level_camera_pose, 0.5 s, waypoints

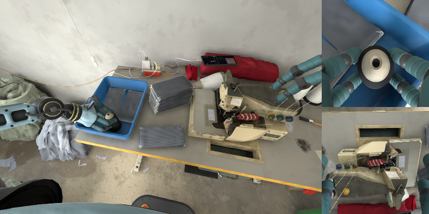R 331 242 213, 0 100 0, -98 0 20, 112, tips 19 -66 131, 19 66 131, -19 66 131, -19 -66 131. L -215 528 329, 56 77 31, 48 0 -88, 30, tips 18 23 130, 19 -23 130, -19 -24 130, -19 25 130. Camera 618, 0 80 60, 100 0 0
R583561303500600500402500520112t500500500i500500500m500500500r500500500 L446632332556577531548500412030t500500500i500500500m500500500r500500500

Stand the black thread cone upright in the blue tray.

L446633332556577531548500412015t500492498i500514496m500515495r500483495
